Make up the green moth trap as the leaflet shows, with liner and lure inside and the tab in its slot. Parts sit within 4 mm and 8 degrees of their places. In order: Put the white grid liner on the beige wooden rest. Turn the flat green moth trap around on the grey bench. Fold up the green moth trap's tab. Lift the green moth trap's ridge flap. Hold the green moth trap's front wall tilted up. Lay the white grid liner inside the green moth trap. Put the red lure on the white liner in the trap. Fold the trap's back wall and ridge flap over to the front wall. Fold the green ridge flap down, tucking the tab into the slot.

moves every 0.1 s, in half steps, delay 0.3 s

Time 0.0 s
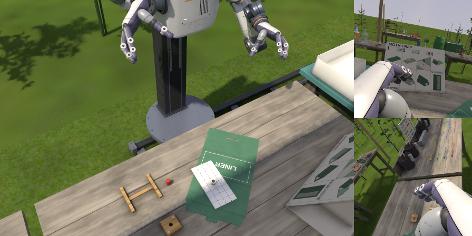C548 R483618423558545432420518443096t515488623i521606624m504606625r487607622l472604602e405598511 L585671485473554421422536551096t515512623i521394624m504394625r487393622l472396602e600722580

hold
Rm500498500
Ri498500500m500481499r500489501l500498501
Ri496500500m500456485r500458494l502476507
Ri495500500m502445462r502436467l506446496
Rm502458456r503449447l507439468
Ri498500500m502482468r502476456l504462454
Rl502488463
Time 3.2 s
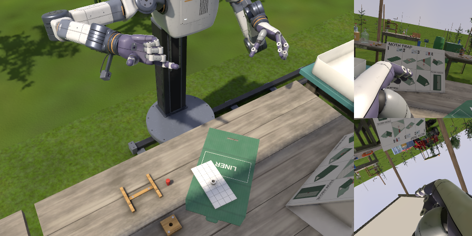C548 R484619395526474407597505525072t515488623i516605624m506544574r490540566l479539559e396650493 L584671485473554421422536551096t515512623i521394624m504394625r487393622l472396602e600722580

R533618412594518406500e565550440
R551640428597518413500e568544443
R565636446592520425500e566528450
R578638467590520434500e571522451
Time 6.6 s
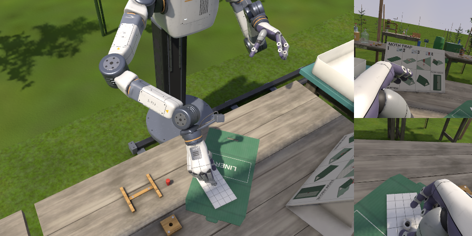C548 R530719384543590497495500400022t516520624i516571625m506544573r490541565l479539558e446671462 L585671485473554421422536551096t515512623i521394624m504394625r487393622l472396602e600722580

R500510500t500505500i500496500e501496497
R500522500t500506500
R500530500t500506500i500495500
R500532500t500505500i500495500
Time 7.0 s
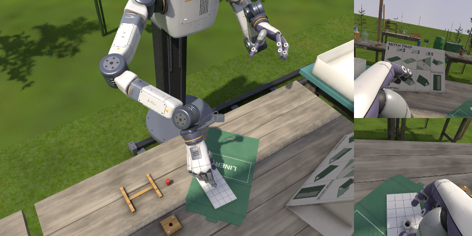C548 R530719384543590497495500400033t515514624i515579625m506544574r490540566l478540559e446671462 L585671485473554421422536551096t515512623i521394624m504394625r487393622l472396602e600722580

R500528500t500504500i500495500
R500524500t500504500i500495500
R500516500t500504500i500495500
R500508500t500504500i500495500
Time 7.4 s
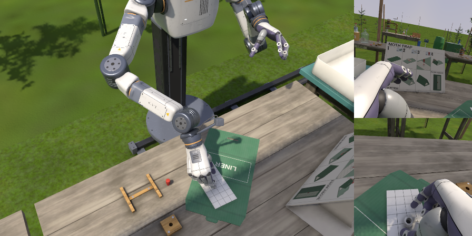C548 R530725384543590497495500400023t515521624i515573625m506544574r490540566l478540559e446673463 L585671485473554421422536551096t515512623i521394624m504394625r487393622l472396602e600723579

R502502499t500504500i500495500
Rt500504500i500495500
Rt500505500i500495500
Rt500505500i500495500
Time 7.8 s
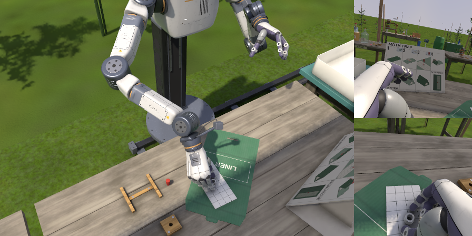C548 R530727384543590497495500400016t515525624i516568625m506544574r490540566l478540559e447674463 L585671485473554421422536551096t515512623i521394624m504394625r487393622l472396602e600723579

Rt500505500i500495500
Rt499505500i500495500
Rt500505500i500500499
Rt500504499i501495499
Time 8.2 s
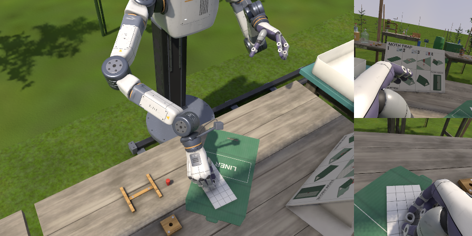C548 R530728384543590497495500400008t516530625i516562626m506544574r490540566l478540559e447674463 L585671485473554421422536551096t515512623i521394624m504394625r487393622l472396602e600723579

Rt501508497i502490497m500500498r500500498l501500499
Rt501513495i503484495m500500497r500500497l501500497
Rt501514495m500500497
Rt501513496i502487495m500500497r500500497
Rt500508498i500491497m500500497r500500497l500500498
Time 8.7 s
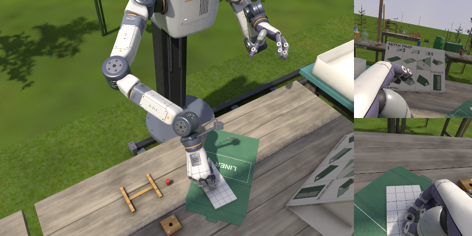C548 R530728384543590497495500400004t516533624i516560626m506544572r490540565l479540558e447674463 L585671485473554421422536551096t515512623i521394624m504394625r487393622l472396602e600723579

Rt500506499i500493498m500500497l500500498
R500496500m500500497r500500497l500500498
R498490501t501507498m500500497l500501498
R496480499500502500500m500500497r500501498
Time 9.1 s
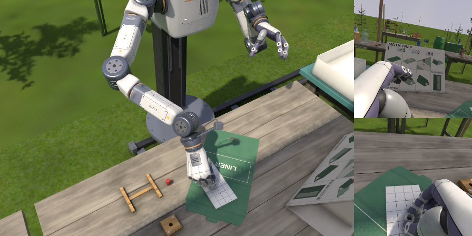C548 R530728384543590497495500400004t515532624i516560625m506544569r490540561l479540555e447674463 L585671485473554421422536551096t515512623i521394624m504394625r487393622l472396602e600723579

R491472499500504500500
R474470496500512500500
R456470493500522500500r500501499
R438472488500532500500
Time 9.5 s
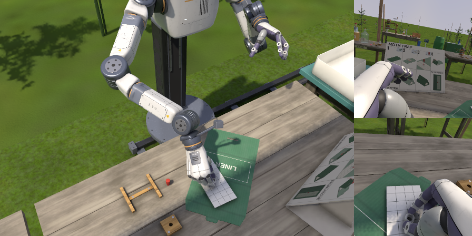C548 R530725384543590497494500400005t515532624i516560626m506544566r490541559l478541553e446673463 L585671485473554421422536551096t515512623i521394624m504394625r487393622l472396602e600723579

R431472486500536500500
R424472484502540499500e470482505
R424472484502540499500e474480504
R424472484500540500500e475482506
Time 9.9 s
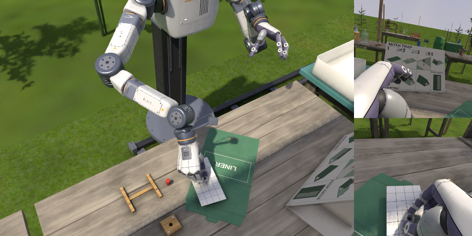C548 R518718381541590489474500403005t516532624i516560626m506544565r490542558l478541553e440671464 L584671485473554421422536551096t515512623i521394624m504394625r487393622l472396602e600723579

R422476486501540502500
R414484487501542502500
R410496488500540500500
R403510491500538500500
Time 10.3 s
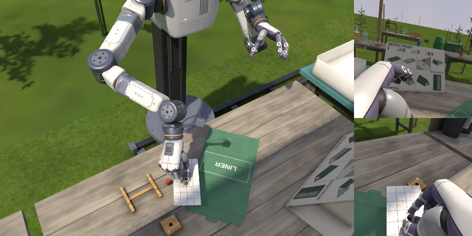C548 R502713378537590478448500415005t516532624i516560626m506544565r490542558l478541553e435667465 L585671485473554421422536551096t515512623i521394624m504394625r487393622l472396602e600722580

R400522494500536500500
R401534497501532502500
R412540500500526500500e471500515
R432540502500520500500
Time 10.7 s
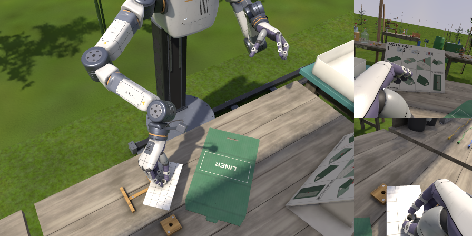C548 R483714375529590469427500432005t516532624i516560626m506544565r490542558l478541553e429667468 L585671485473554421422536551096t515512623i521394624m504394625r487393622l472396602e600722580

R454536502500512500500
R480530502
R494522500501502502500
R500514500
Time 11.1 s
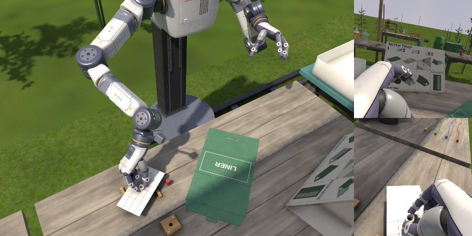C548 R468722375525590465418500443005t516532624i516560626m506544565r490542558l478541553e424668470 L584671485473554421422536551096t515512623i521394624m504394625r487393622l472396602e600722580

R502510499
hold
hold
R500502500t502507498
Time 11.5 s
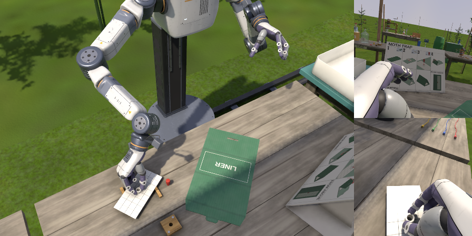C548 R467725375524591465417500444005t516532624i516560626m506544565r490542558l478541553e425669470 L585671485473554421422536551096t515512623i521394624m504394625r487393622l472396602e600722580

hold
Rt501509498i501492498l500501499
R500502500t500504499i500496499
Rt499500500i500500499l500500501
Rt500498500i500502500l500499501
Rt500496500i500504500
Rt500489500i500511500m500500502r500500502l500500501
Rt499484500i499516500m500499505r500499504l500500502
Rt498484499i499516499m500500504l500500503
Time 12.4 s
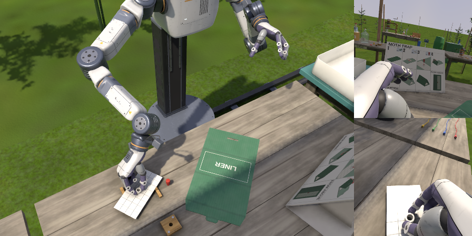C548 R467725375524591465417500444006t516531624i516561626m506544565r490542558l478541553e425669470 L585671485473554421422536551096t515512623i521394624m504394625r487393622l472396602e600722580

Rt498487499i499512499m500500506r500500504l501498504
Rm500500505r500501503
Rt499500500i500498500r500499504l501499503
Rt500508500i500495500r500499502
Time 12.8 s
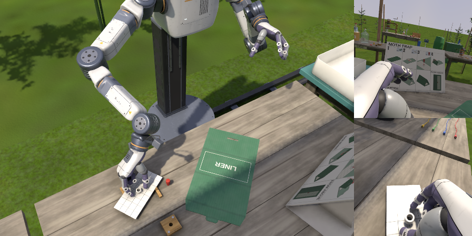C548 R467725375524591465417500444026t516518624i515575625m506543569r490541561l478541555e425669470 L585671485473554421422536551096t515512623i521394624m504394625r487393622l472396602e600722580

Rt501515500i501489500m500500498r500500499l500501499
Rt501519498i502487499m500500497r500500497l501500497
Rt500515498i501488499m500500497l501500497
Rt499494501i499504501m500500502r500500502l500500502
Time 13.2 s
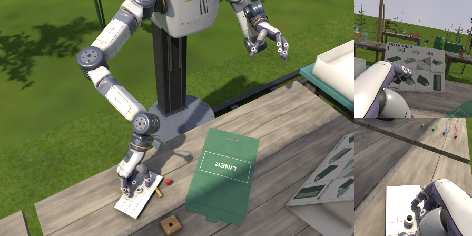C548 R467725375524591465417500444032t515514624i515578625m506543574r490540565l479539559e425669470 L585671485473554421422536551096t515512623i521394624m504394625r487393622l472396602e600722580

Rt499489502m500500502r500500502l500500502
Rm500500502
Rt499493501i499505500m500500501r500500501l500500501
hold
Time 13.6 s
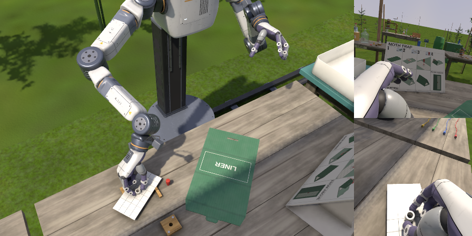C548 R467725375524591465417500444014t516527623i516569625m506543572r490540564l479539558e425669470 L585671485473554421422536551096t515512623i521394624m504394625r487393622l472396602e600722580

Rt499496500
Rt499497500i500499500
hold
R500498500
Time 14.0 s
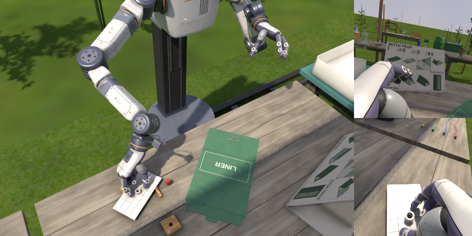C548 R467725375524591465417500444026t516519625i515576625m506543574r490540566l479539559e425669470 L585671485473554421422536551096t515512623i521394624m504394625r487393622l472396602e600722580

R500492500
R500478500t499500500
R500464500t500502500
R500460500
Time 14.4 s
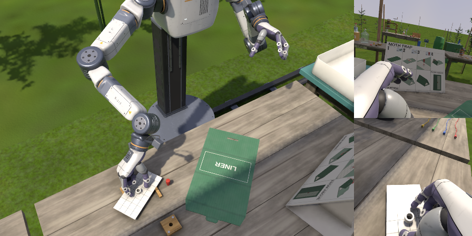C548 R467725375524591465417500444027t515517624i515575625m506543574r490540566l479539559e424669470 L585671485473554421422536551096t515512623i521394624m504394625r487393622l472396602e600722580

R499468498
R499480498t500501500
hold
hold
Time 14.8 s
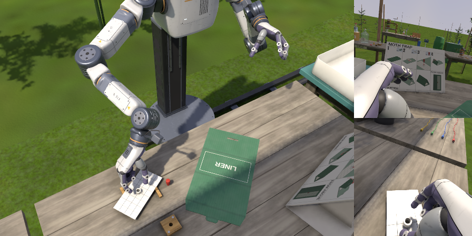C548 R467718375524591465417500444026t515518624i515575625m506543574r490540566l479539559e424667470 L585671485473554421422536551096t515512623i521394624m504394625r487393622l472396602e600722580

hold
B500497496
B500489483
B500478464
B501467447
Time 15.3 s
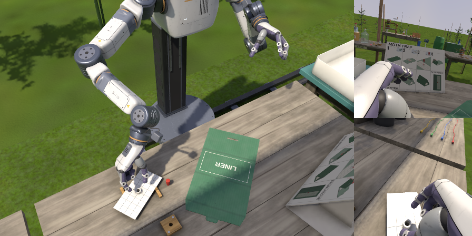C548 R467717375524591465417500444025t515519624i515575625m506543574r490540566l479539559e423667470 L585671485473554421422536551096t515512623i521394624m504394625r487393622l472396602e600722580

R491506497501500497500 B502460437
B503457433
B505459436
B507466446
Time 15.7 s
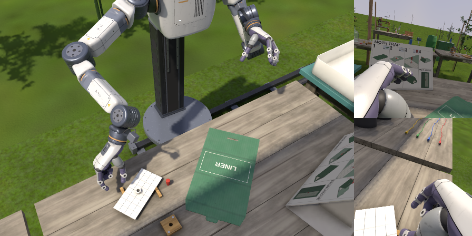C548 R436716376519591462411500454025t515519624i515575625m506543574r490540566l479539559e398667476 L565671472464554424428536560096t515512623i521394624m504394625r487393622l472396602e588722561

B506476460
B503488480
hold
hold
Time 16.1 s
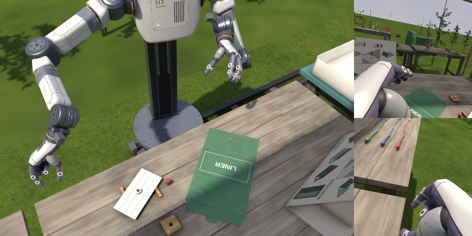C548 R387717381514591460405501469025t515519624i515575625m506543574r490540566l479539559e370667485 L530671454452555432440536571096t515512623i521394624m504394625r487393622l472396602e571722538

hold
hold
hold
hold
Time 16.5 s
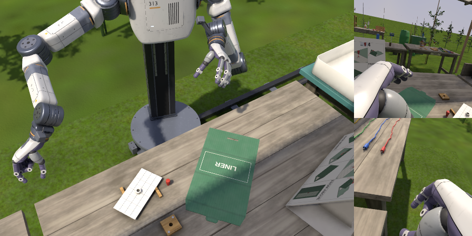C548 R382716382513591460404500471025t515519624i515575625m506543574r490540566l479539559e369667486 L527671452450554432441536572096t515512623i521394624m504394625r487393622l472396602e570722537

hold
hold
hold
hold
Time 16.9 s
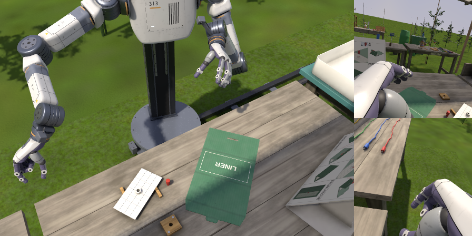C548 R382717382513591460404500471025t515519624i515575625m506543574r490540566l479539559e369667486 L527671452450554432441536572096t515512623i521394624m504394625r487393622l472396602e570722537

Rt508504500i500504500m500500502
Rt534521496i501527498m499504521r500498509l500499503
Rt551542482i504549488m497538549r497512539l498503522
Rt544559465i507554479m497592538r493558553l490529543
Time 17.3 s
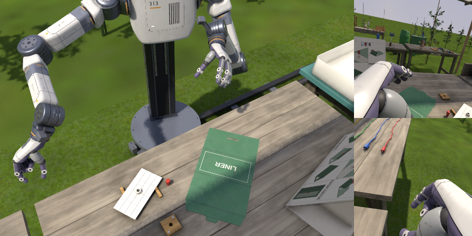C548 R382717382513591460404500471025t515519624i515575625m506543574r490540566l479539559e369667486 L527671452450554432441536572096t515512623i521394624m504394625r487393622l472396602e570722537

Rt513564455i509538478m499600509r491601524l483574530
Rt488549463i508519486m501569483r494587497l483579504
Rt487525481i505507493r499546481l488553483
Rt493508494i503506494m501510491
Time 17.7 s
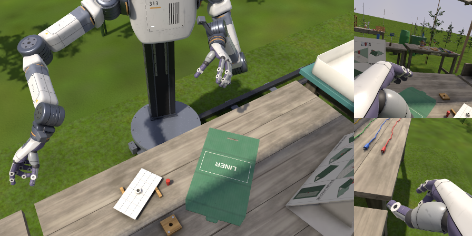C548 R382717382513591460404500471034t571567601i520628611m503604627r485570617l477552595e369667486 L527671452450554432441536572096t515512623i521394624m504394625r487393622l472396602e570722537

Rt496502500m500506493r501507493l500505495
Rl500503497 Lt509495502i500496498m500499500
Rm500503497 Lt540471500i501488494m500489498r500496499l500499499
Rm500503497r500502498l499501498 Lt559440485i504472483m500473493r498485494l497496497
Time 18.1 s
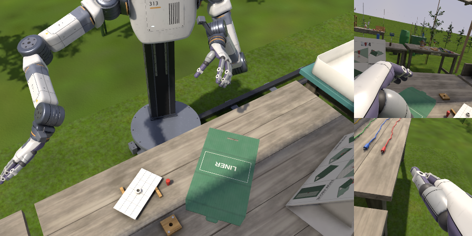C548 R382717382512591460404500471029t559603574i526642599m504651605r482639603l460621587e369667486 L527671452450554432441536572096t515512623i521394624m504394625r487393622l472396602e570722537

Rm500503496l499502498 Lt548416465i505464474m500465486r497476489l493488491
Lt506412453i505471476m500470483r496474484l489482485
Rm500501498 Lt482439464i502487487r497482487l491484485
Rm500502498l500501498 Li501496495m501490491r498490491
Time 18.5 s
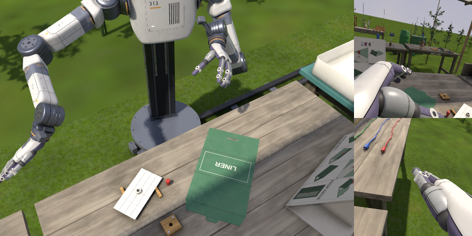C548 R382717382512591460404500471030t556604574i527644597m504654601r483644598l460622587e369667486 L527671452450554432441536572082t566473618i523378616m504375622r486384618l471396602e570722537

Rm500501498l500500499 Lt489491495m501494494r499491491l498497496
Rm500502498l500499500 Lt494497499m500495495l499499498
R511500503500496500500 L500506500501502497500
R525502507501492502500m500499500 L501516502504506492500m500499499l500500499
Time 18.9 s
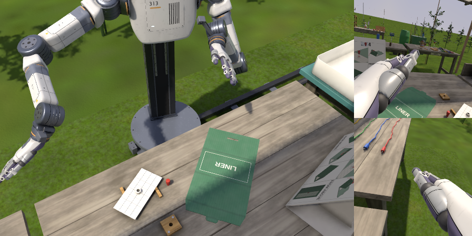C548 R382717382512591460404500471030t556604574i527644597m504653603r483645597l460624584e369667486 L527671452450554432441536572029t559399576i526360601m504350605r483360603l461378587e570722537

R550504514499484504500m500499500 L503532501506512486500t500499499l500500499
R575506519500476506500m500499500 L503546501510518478500l500500499
R592506520500470508500 L503556503513522475500l499497496
R598506518501466510500 L503560503514524472500l499496495
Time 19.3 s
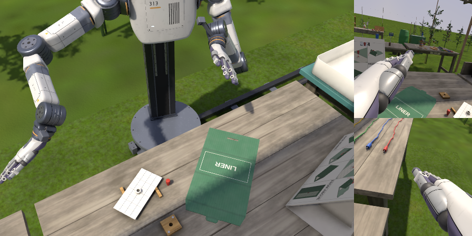C548 R385717383513591460405500468030t556604574i527644597m504653602r483645597l460622585e368667487 L527673452450557435444537575028t555397575i526359601m504346602r482355597l461380589e573722539

R598508518501462510500e508502491 L503564503514524471500t501500500
R593508515501460510500 L501564502514524471500
R592508511501460510500 L501564502514524471500
R589508510501462510500 L501564502514524471500
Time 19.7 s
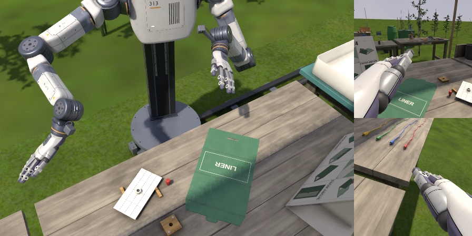C548 R404718387515592463415494448029t556604574i527644597m504653602r483645597l460622585e370669486 L528685453453571448463538585028t556396574i526359601m504347602r482355597l461380589e583718544

R587510511501462510500 L501564502514524471500t498500501
R587508511501462510500 L501564504514524471500
R585508509501460510500e521502481 L499564504514524471500
R584506507500460508500e523502480 L499564503514524471500t499499500
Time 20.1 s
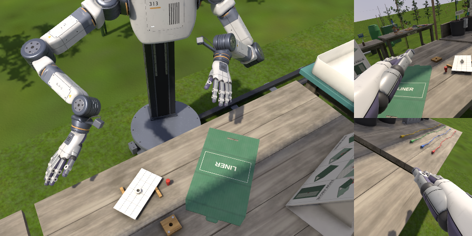C548 R420720390518593468430489430029t556604574i527644597m504653602r483645597l460622585e372670484 L528697454460583461483535592028t558397574i526359600m504347602r482355597l461380589e589715545

R581506506500462508500e523502480 L499566503514524471500
R582508508501462510500e527504479 L499566503514524471500
R582508508501462510500e532504475 L499564503514524471500t501500500
R581508506501462510500e531504478 L499558503513522473500
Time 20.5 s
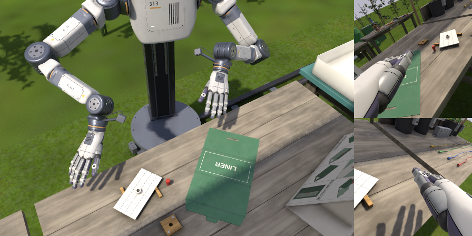C548 R439721392519595474456485412029t556604574i527644597m504653602r483645597l460622585e377671479 L528712455475594477509526596028t556396575i526359600m504347602r482355597l461380589e595710544

R581510506501460510500e533506477 L499550504512518477500t499500500
R581508506501460510500e533500477 L501536502507514483500t501500500
R581506506501462510500 L500518500503508491500t499500500
R579506505501464510500 L500506500
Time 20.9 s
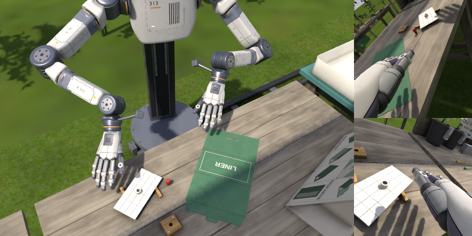C548 R456723394518596480482483403029t556604574i527644597m504653602r483645597l460622585e384672475 L529725456492599489528513595028t557396574i526359600m505347602r482355597l461380589e595708540

R579506505500462508500
R577508505500462508500
R579508505501462510500e549494474
R579508505501462510500e552488473
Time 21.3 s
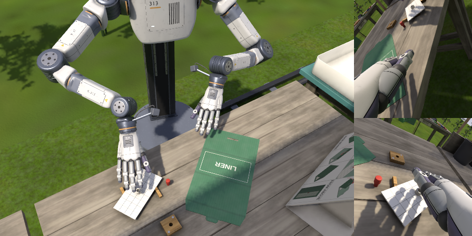C548 R470725395516598485507484402029t556604574i527644597m504653602r483645597l460622585e390672471 L529729457497600492533509594028t556396574i526359600m504347602r482355597l461380588e595707539

R576506503501462510500e551486476
R577508505501460510500e557490476
R575508504500462508500e557494480
R570508503500466508500e557492482
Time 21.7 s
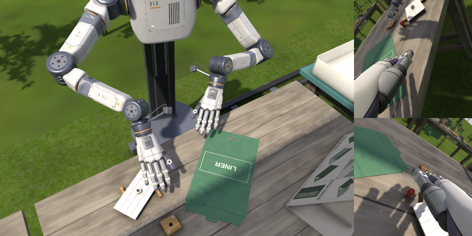C548 R488727397512599490537486408029t556604574i527644597m504653602r483645597l460622585e403670464 L529729457497600492533509594028t555396574i526359600m504347602r482355597l461379588e595707539

R555504502500472506500
R539502503499480504500
R521500500499490503500
hold
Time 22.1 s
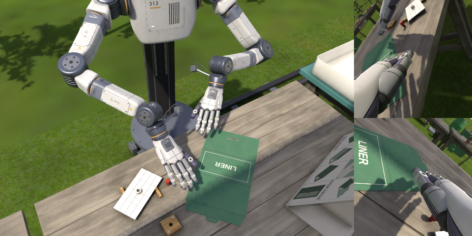C548 R502728398507600493560490421029t556604574i527644597m504653602r483645597l460622585e414669461 L529729457497600492533509594028t555396574i526359600m504347602r482355597l461379588e595708539

hold
R498500501500500500500
hold
hold
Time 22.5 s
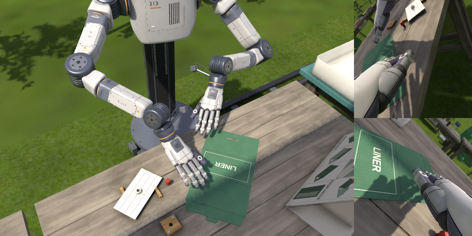C548 R506728398506600493565491425029t556604574i527644597m504653602r483645597l460622585e417668460 L529729457497600492533509594028t555396574i526359600m504347602r482355597l461379588e595707539

R500508500 L500508500
R500516500 L500516500
R500530500 L501528502
R500536500 L501536502
R499540504 L501538504
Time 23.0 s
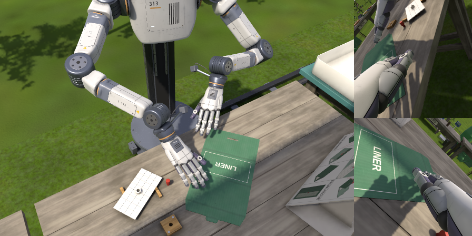C548 R506729398506600493566491425029t556604574i527644597m504653602r483645597l460622585e416669460 L529729457497600492533509594028t555396574i526359600m504347602r482355597l461379588e595708539

R498536507 L504534505
R497526509500498500500 L515524508500496500500
R498520513m500499502 L530518509500492500500
R502514520m501499502 L554510511502486499500
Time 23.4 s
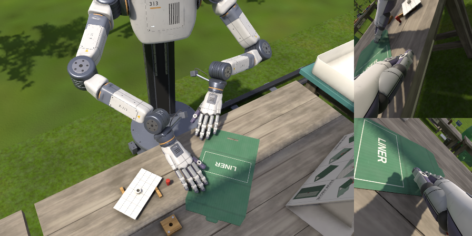C548 R506737398506600493566491425029t556604574i527644597m504653602r483645597l460622585e417673461 L529737457497600492533509594028t555396574i526359600m504347602r482355597l461379588e594710543

R507510529503496501500i500497503m502499502 L575508512502480499500i500498497m499502502e537476539
R506508540503494501500m502497504 L588508514502476499500m498503503e541472546
R503508551503494503500i500498502m502496506e482498503 L592506513502476499500r500501501
R501508565503494503500i500500499m502495506e475500506 L592506513504476501500i500498497m497503504r500502502
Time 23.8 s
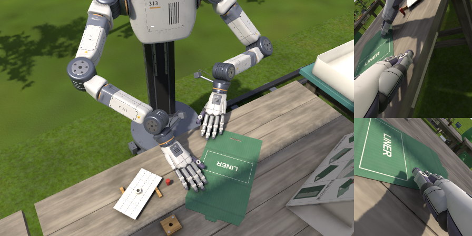C548 R506739401507599492566490426032t556604574i527644596m503657598r483645596l460622585e416675462 L536739459497600491527510596030t555396574i527358598m506345600r483354596l461379588e597709547

R499508576503492503500m502496505r499499502e471500507 L589506510504476501500
R495508583505492503500 L583506505504476499500i500498496m497503504
R493508590505490503500i499499501m502495506 L577506497504478499500i499498496m496504505
R491508593503490503500i499500500r499500500 L566506490504482501500i499498495l500500499
